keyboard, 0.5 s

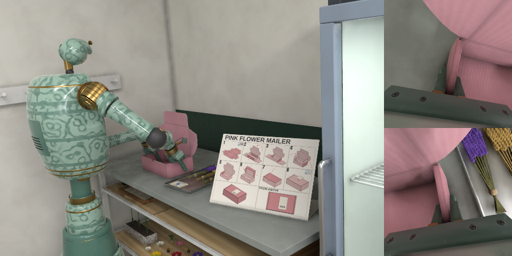R -97 607 1942, 38 88 29, 59 1 -81, 9. L -247 608 2155, 38 88 28, 60 -1 -80, 9. Base. Camera 635, -2 20 98, 100 9 0

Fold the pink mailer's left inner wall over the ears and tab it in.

R> d2 s1 z17 L> d1 r1 s3 q1 z17
